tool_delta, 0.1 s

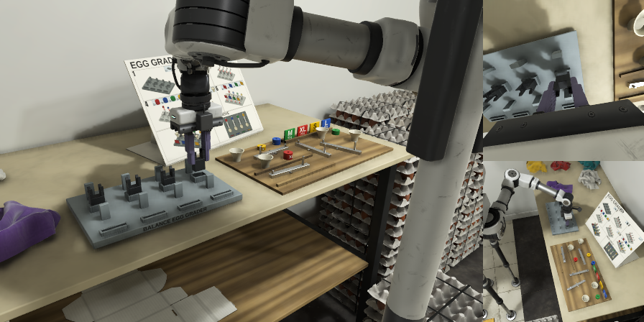R -98 346 836, 1 100 0, 81 0 58, 28. Base. Camera 423, 0 39 92, 100 -1 0

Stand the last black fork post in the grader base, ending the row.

R500500502500500500492
